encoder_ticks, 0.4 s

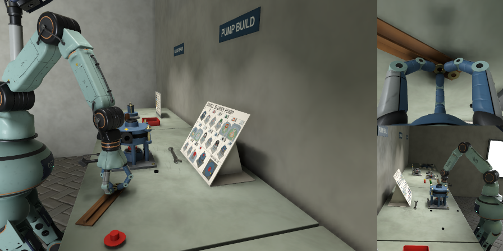R joints 40 42 105 7 29 -112, 372 -323 862, 1 0 -100, 40 92 0, 20, tips 0 -19 131, 15 8 132, -15 8 132. Torso joints 312. Base. Camera 412 -1109 1258, 27 94 -22, 96 -27 1
2503,2525,3237,2125,2382,773,20,0,-19,131,15,8,132,-15,8,132,312,0,0,2048

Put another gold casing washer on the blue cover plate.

2504,2512,3240,2124,2393,774,5,0,-18,131,11,6,130,-10,6,130,312,0,0,2048
